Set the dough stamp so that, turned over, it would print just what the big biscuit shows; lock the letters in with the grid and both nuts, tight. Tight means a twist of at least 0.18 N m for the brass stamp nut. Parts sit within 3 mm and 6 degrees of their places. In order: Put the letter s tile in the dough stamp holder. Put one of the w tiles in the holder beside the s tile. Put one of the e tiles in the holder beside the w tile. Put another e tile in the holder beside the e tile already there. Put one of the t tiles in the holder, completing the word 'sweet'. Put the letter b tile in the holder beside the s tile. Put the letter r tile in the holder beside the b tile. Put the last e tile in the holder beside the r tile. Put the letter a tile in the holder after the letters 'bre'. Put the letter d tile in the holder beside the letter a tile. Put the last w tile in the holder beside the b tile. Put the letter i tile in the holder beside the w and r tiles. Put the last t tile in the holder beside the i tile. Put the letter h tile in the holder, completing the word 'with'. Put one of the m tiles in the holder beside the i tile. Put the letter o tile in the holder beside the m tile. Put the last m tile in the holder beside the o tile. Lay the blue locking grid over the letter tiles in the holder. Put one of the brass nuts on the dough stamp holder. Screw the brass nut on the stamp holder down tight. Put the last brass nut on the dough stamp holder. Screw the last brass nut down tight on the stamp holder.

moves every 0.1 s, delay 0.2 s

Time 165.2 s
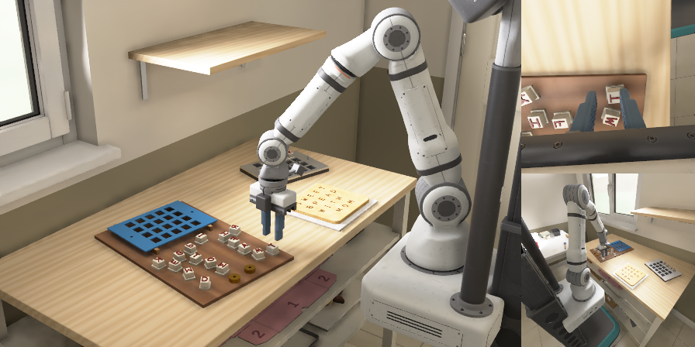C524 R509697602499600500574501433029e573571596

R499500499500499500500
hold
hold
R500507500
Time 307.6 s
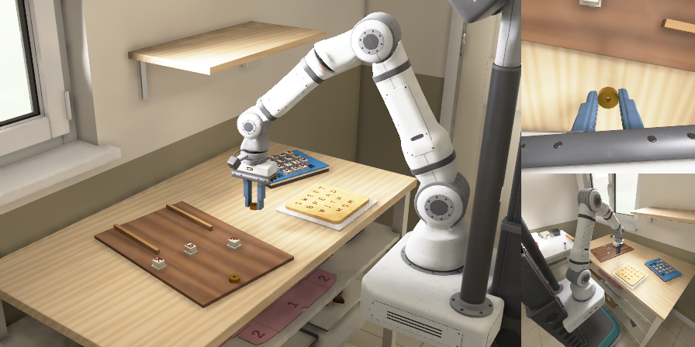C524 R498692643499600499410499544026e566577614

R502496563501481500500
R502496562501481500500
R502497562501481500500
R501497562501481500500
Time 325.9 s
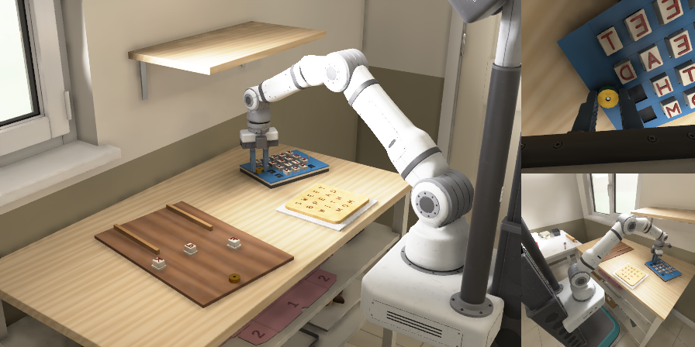C524 R501701719500600499600500499025e556606655

R500500500500532500500
R500500500500518500500
R500500500500512500500
R500500500500512500500
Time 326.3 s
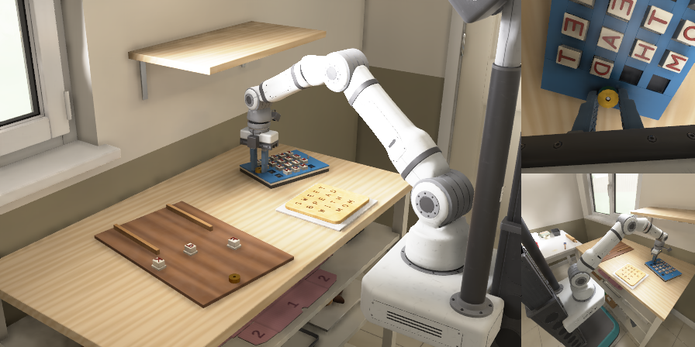C524 R501701719499600499582500443025e556605655

R500500500500512500500
R500500500500512500500
R500500500500510500500
R500500500500507500500
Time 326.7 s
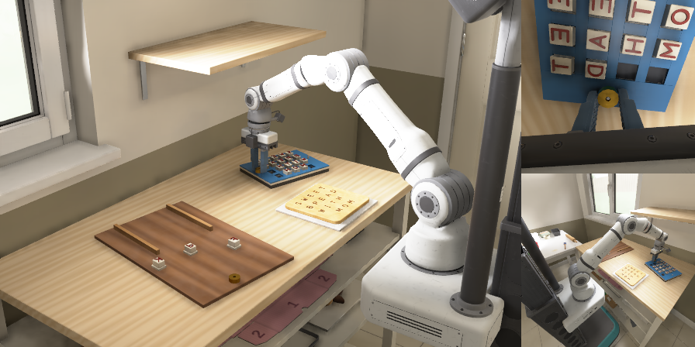C524 R501701719499600499571500430025e556605655

R500500500500504500500
hold
hold
R500500500500500500510
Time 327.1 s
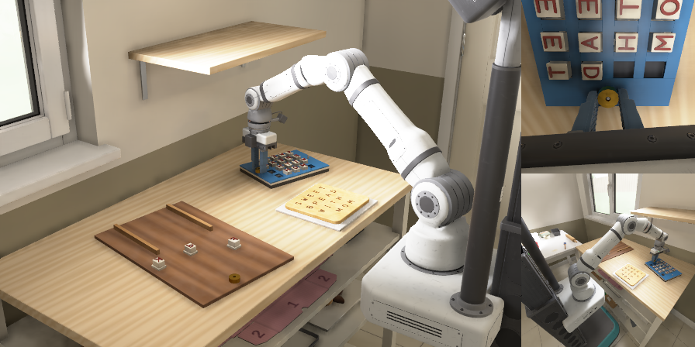C524 R501701719499600499565500424025e556605655

R500500500500500500507
hold
hold
R500498500500498500500
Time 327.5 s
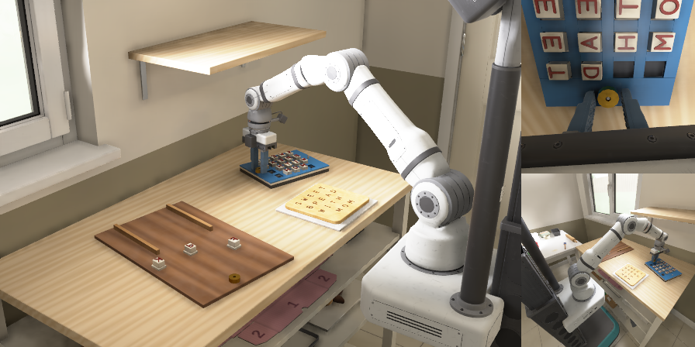C524 R501702719499600499565500424035e556605655

R500494500500490500500
R500490500500480500500
R500492500500470500500
R500497500500462500500
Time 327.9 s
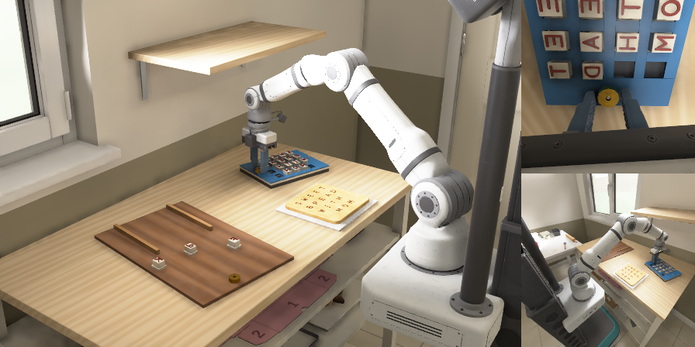C524 R501700719499600498571500430032e557605655

R500500500500452500500
R501500500500445500500
R501500499499441500500
R500500499499441500500
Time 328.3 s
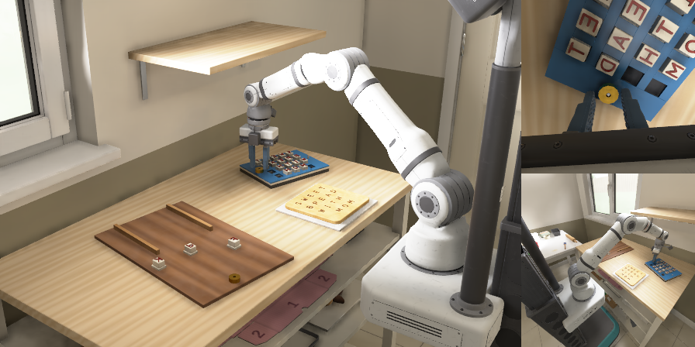C524 R501699719500600499598500480032e556605655

R500500500499440500500
R500500500500440500500
R501500500500440500500
R500499500500441500500
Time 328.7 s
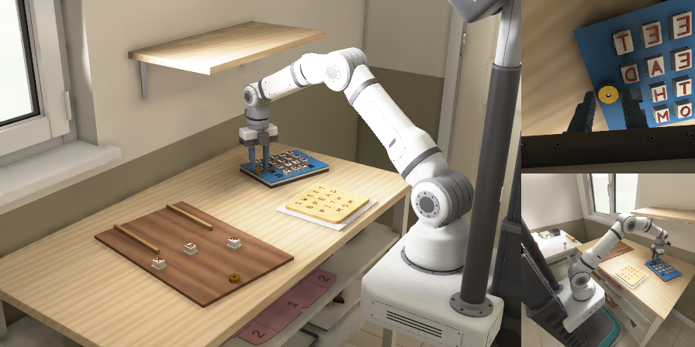C524 R501699719501600499580500560032e556605655

R500499500499441500500
R500500500499440500500
R500500500499440501500
R500499500500440501500
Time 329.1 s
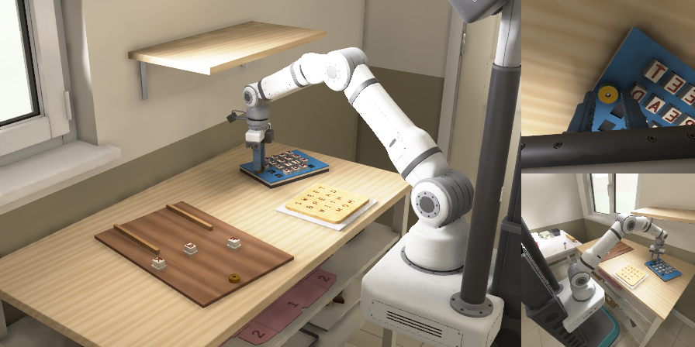C524 R501699719502600500510500600032e556605654

R500499501500441500500
R500500500500441500500
R500500500499440500500
R500500500499442500500
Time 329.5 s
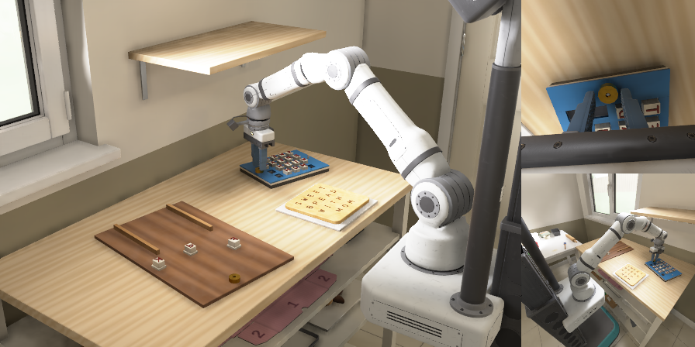C524 R501699719501600501433499574032e556604654

R500499500500451500500
R500501500500461500500
R500504499500471501500
R500508500500478500500
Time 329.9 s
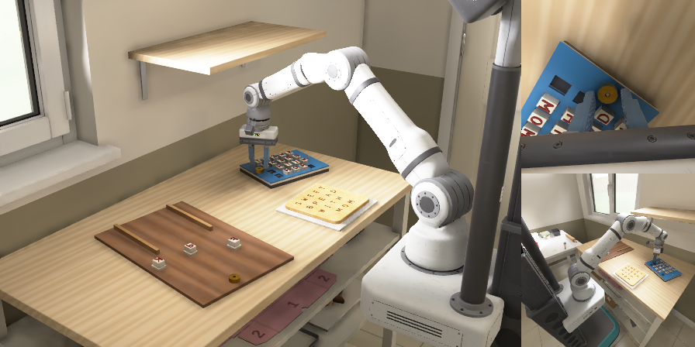C524 R501699719500600501400500508032e557604654

R500507500500488500500
hold
hold
hold
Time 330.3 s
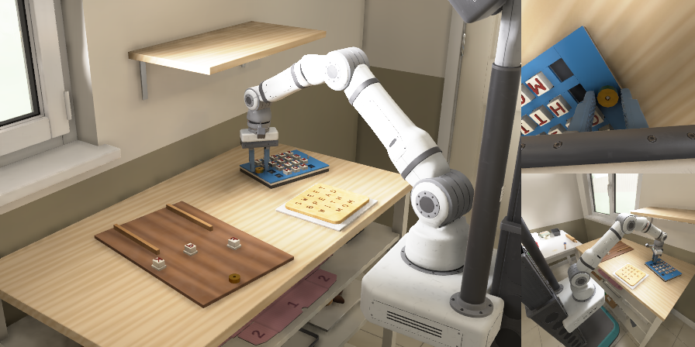C524 R501701719499600501402500482032e556604654

R500499500500500500468
hold
hold
hold
R500500500
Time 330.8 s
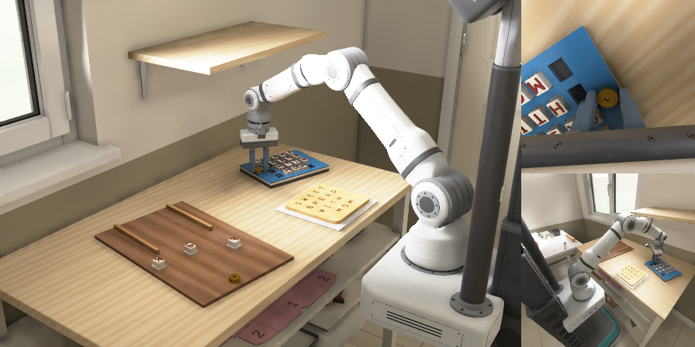C524 R501701719499600501402500482026e556604654

hold
R500500500500502500500
R500500500500509500500
R500500500500519500500
R500500500500533500500
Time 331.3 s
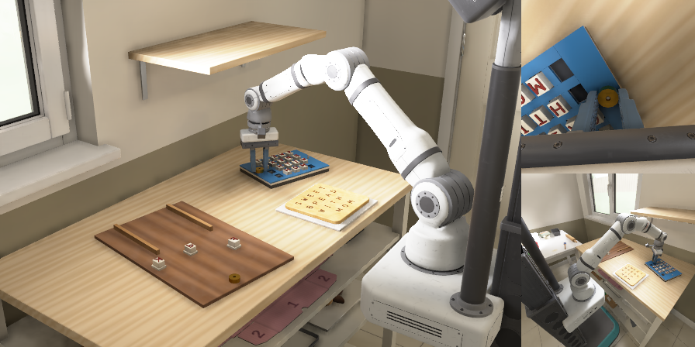C524 R501701719500600501401500487026e556604654

R500500500500543500500
R500500500501552500500
R500500500501557500500
R500500500501559500500
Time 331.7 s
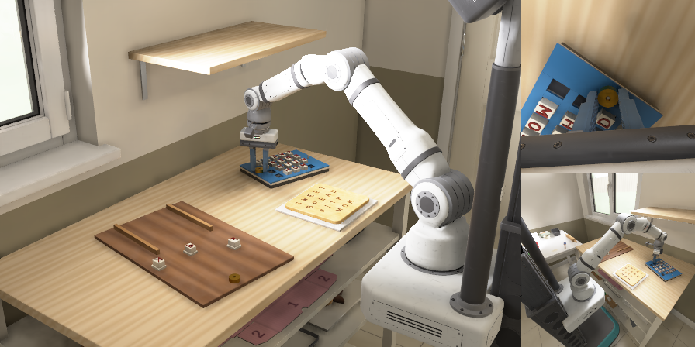C524 R501701719500600501409500542026e556605654

R500500500500559500500
R500500500501560500500
R500500500501560500500
R500500500501560500500
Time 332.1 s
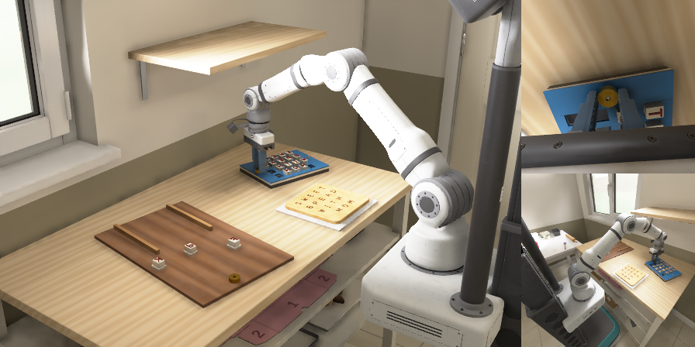C524 R501701719501600501470500595026e556605655

R500500500501560500500
R500500500501560499500
R500500500501559499500
R500500500501559499500
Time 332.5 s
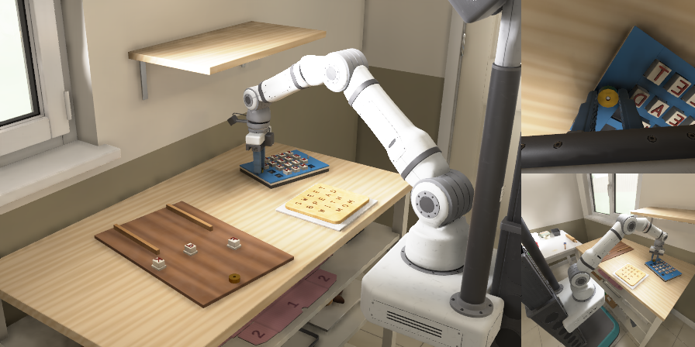C524 R501701719501600499551500586026e556606655

R500500500501560499500
R500500500501560499500
R500500500501560499500
R500500500501560499500
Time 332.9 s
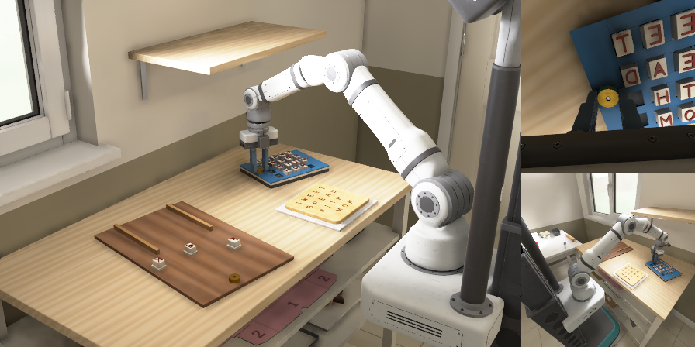C524 R501701719500600498598500520026e556606655

R500500500501558499500
R500500500500551499500
R500500500500541499500
R500500500500527500500
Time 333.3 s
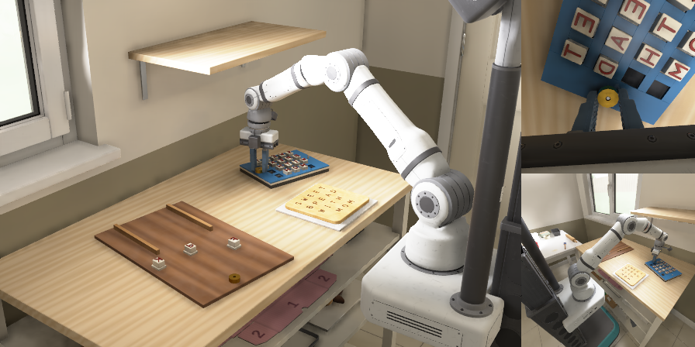C524 R501701719499600499583500444026e556605655

R500500500500515500500
R500500500500507500500
hold
hold
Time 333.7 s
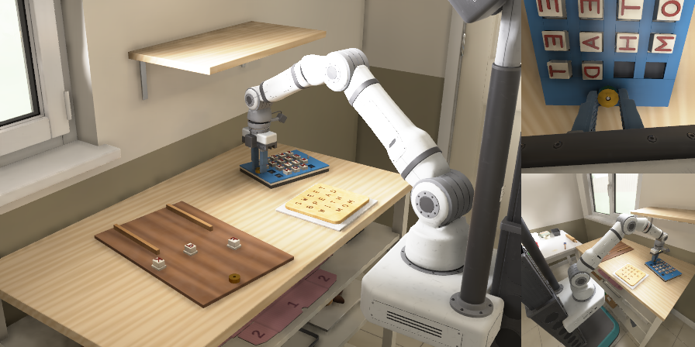C524 R501701719499600499565500424026e556605655

R500500500500500500510
R500500500500500500507
hold
hold
R501499499500498500500
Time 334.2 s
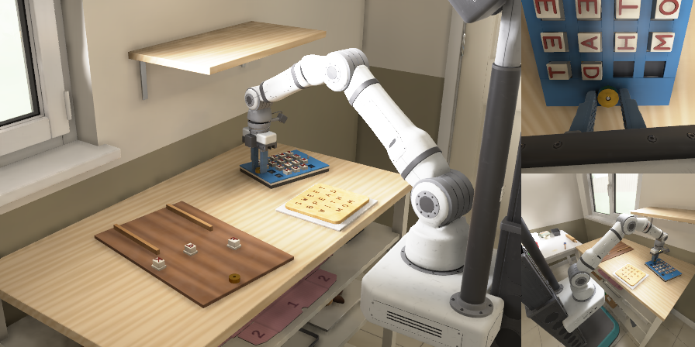C524 R501701719499600499565500424033e556605655

R501495499500490500500
R500491500500480500500
R500492500500470500500
R500496500500462500500
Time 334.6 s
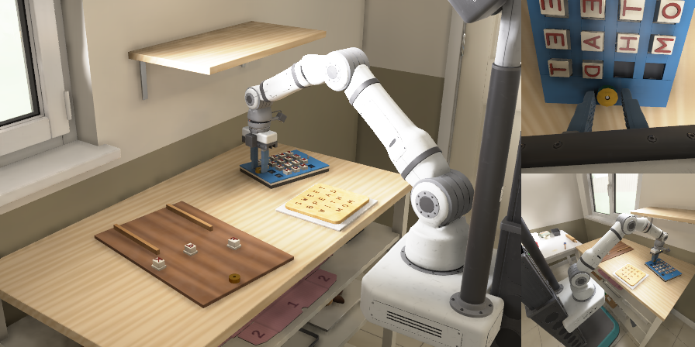C524 R501700719499600499574500433033e557605655

R500499500499452500500
R500500500499445500500
R500500500499441500500
R500500500500440500500
